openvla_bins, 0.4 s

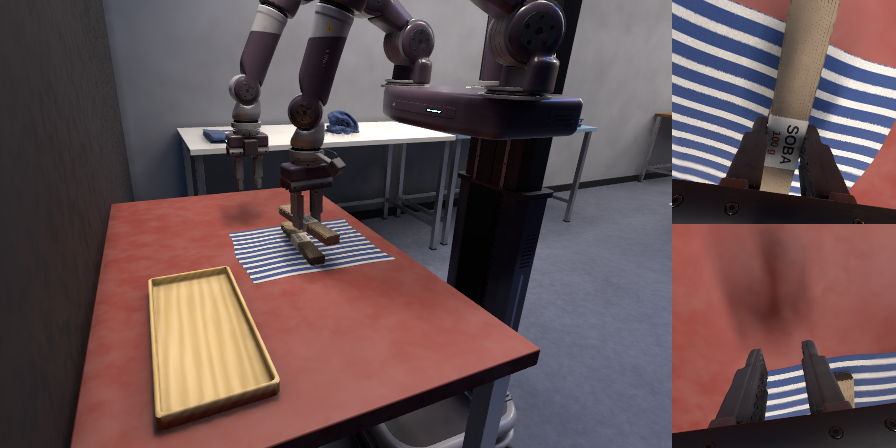R -218 -102 1011, -3 93 36, 92 -12 38, 34. L -61 -7 845, -2 93 36, -84 18 -52, 31. Base. Camera 1174, 3 -93 -36

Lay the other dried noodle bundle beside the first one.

128 128 128 128 128 128 92 117 139 162 126 155 139 75 128 128 128
